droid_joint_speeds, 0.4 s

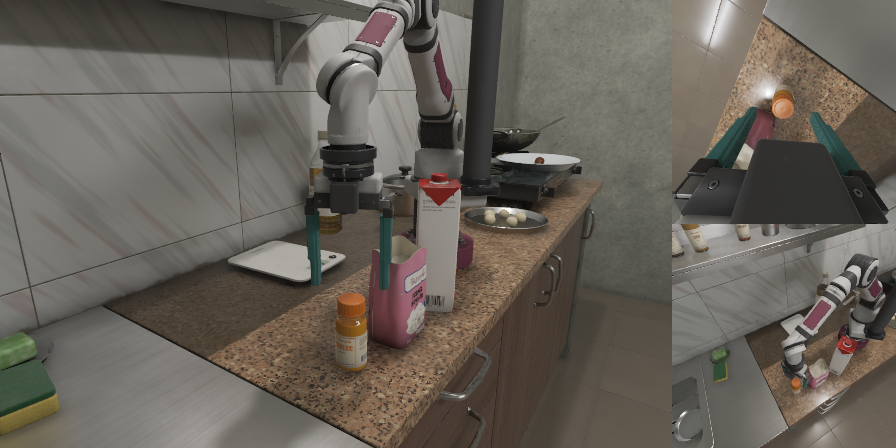R joints -55 41 81 -19 69 -34, 267 388 934, -1 0 -100, 94 -33 0, 80. Camera 361 928 1168, -14 -95 -28, -99 15 -2

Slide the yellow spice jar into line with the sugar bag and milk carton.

[0.00, 0.05, 0.04, 0.04, -0.11, 0.04, 0.00]
